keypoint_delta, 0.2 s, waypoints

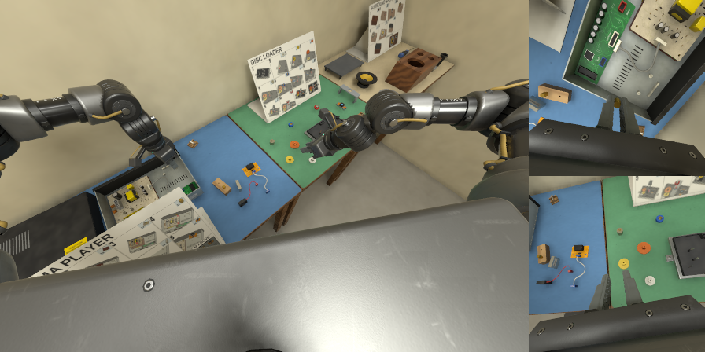R 157 525 406, -40 82 41, 71 0 70, 22. L -356 579 366, 0 100 0, -80 0 60, 12. Base. Camera 700, 0 88 48, 100 0 0

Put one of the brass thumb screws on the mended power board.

R500500500 L465502473506500487494500514 B500500500
